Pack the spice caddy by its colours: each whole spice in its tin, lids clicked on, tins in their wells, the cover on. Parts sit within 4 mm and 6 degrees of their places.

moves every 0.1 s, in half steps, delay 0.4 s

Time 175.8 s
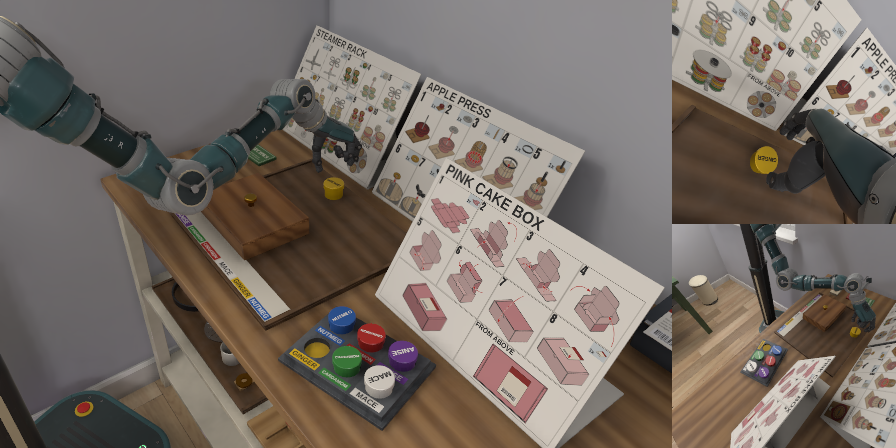C536 R502671551501600500588499547061t515508624i523585625m507584625r490540566l479539560e432636472

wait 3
R496510498
R496526498
R494546497
R494554497
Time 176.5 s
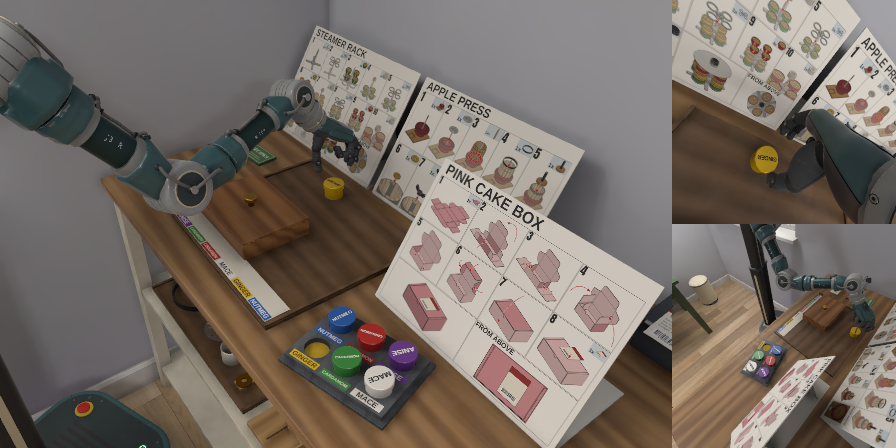C536 R502671551501600501588499547061t515508624i523585625m507584625r490540566l479539560e432637472

R494550497
R496534498
R496516498
hold
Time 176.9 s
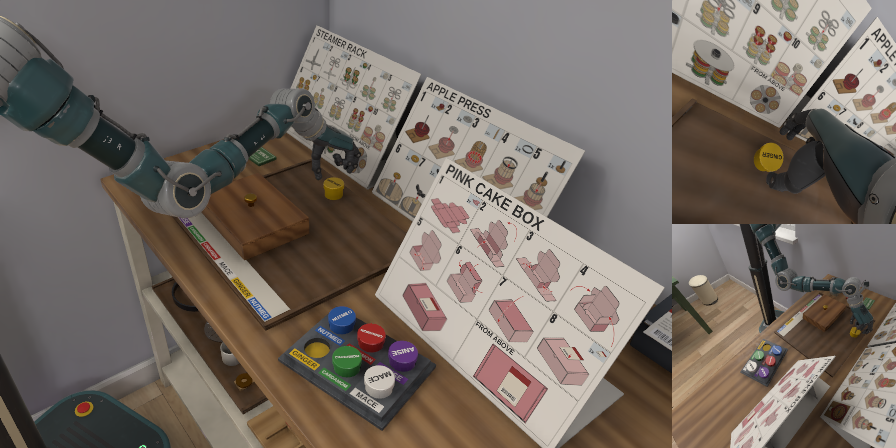C536 R502679551500600501588499547061t515508624i523585625m507584625r490540566l479539560e430638471

hold
R498498500
hold
Rt500506500i500494500m500495500
